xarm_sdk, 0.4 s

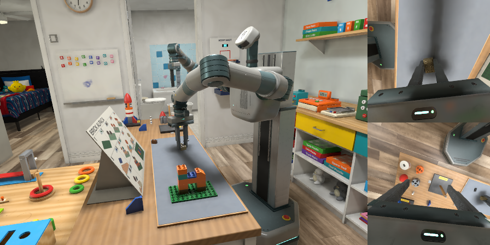R 363 -471 1050, 0 0 -100, 0 100 0, 128. L 510 39 789, 0 0 -100, 99 17 0, 31. Base. Camera 858 1078 1224, -32 -91 -27, -94 34 -5
right.set_servo_cartesian([363.1, -470.7, 1050.0, 179.9, -0.1, 180.0])
right.set_gripper_position(850)
left.set_servo_cartesian([509.6, 38.6, 788.7, 179.8, -0.1, 99.7])
left.set_gripper_position(203)
base.move(0.0, 0.0, 0.0)

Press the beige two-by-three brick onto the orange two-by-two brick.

right.set_servo_cartesian([363.2, -470.7, 1050.1, 179.9, -0.1, 180.0])
left.set_servo_cartesian([512.0, 44.1, 811.8, 179.9, -0.2, 103.2])
left.set_gripper_position(0)
base.move(0.0, -0.1, 0.0)
